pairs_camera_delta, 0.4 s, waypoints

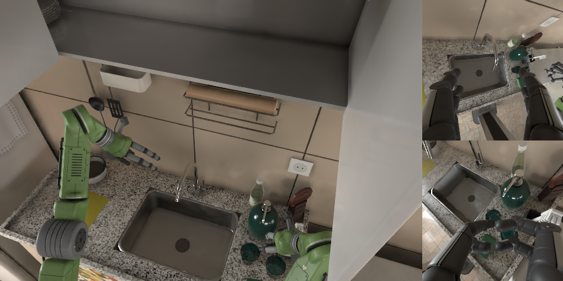R 201 323 986, -33 19 92, 92 -14 36, 0, tips 0 -1 147, 18 12 109, -18 11 109, -18 -11 109. L -233 64 985, 50 46 73, 80 7 -59, 106, tips 18 56 153, 18 -66 150, -18 -66 150, -18 66 150. Camera 2155, 0 -70 -72

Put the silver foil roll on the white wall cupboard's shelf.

R: position x=+0 y=+0 z=+0 thumb thumb_x=+0 thumb_y=+1 thumb_z=+0 index index_x=+0 index_y=-1 index_z=+0 middle middle_x=+0 middle_y=+0 middle_z=+1 ring ring_x=+0 ring_y=+0 ring_z=+1 | L: position x=+0 y=+0 z=+0 grip=-106 thumb thumb_x=+0 thumb_y=-93 thumb_z=-19 index index_x=+0 index_y=+51 index_z=+6 middle middle_x=+0 middle_y=+51 middle_z=+6 ring ring_x=+0 ring_y=-51 ring_z=+6
